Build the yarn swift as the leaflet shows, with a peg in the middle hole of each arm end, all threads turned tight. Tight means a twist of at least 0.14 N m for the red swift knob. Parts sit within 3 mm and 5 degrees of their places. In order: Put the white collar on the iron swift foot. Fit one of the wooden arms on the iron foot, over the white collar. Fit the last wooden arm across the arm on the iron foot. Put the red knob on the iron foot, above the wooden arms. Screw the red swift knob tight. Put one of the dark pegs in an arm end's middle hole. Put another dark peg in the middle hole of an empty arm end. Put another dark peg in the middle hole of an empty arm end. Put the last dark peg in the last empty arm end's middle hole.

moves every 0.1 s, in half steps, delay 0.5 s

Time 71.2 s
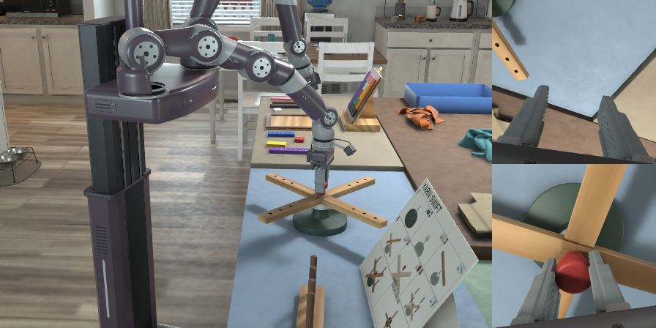C519 R556670672499600499445499416033e506569652 L557623733530595506480500598055e513504724

R496498495500620497500
R496498495500620497500
R496498495500618497500
R496498495500618497500
R496498495500618497500
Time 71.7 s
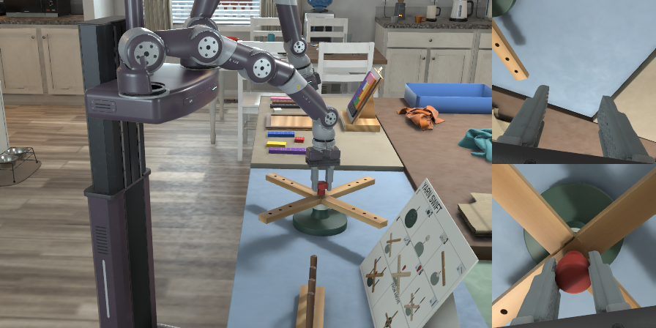C519 R556670672499600500400499504033e506569652 L557623733530595506480500598055e513504724

R496498495498616499500
R496498495500618500500
R495498496500616500500
R495498496500616500500
R495498496501618498500
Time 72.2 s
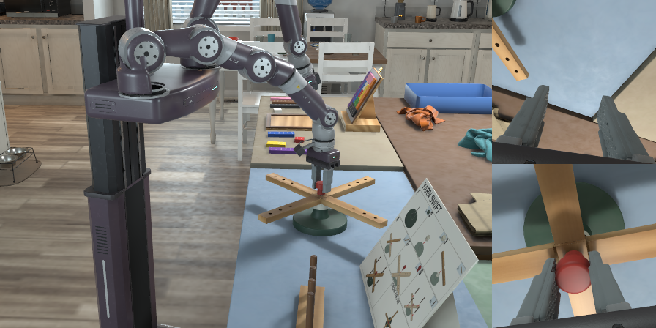C519 R557670672500600500454500589033e506568652 L557623733530595506480500598055e513504724

R495498496501616498500
R495498496501616498500
R495498496501618498500
R497498498501618498500
R497498498502616497500
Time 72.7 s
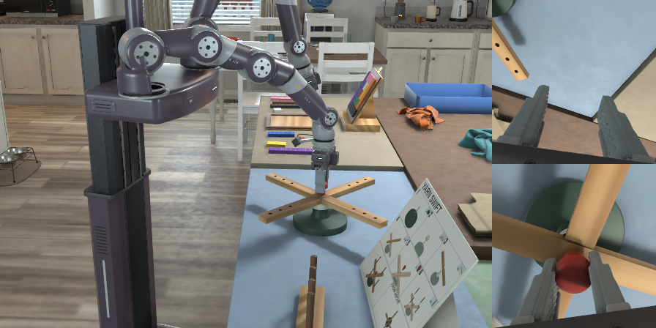C519 R557670672500600499554501584033e506568652 L557623733530595506480500598055e513504724

R497498498502618497500
R497498498500618497500
R497498498500616497500
R497498498500608497515
R498498496500570497500
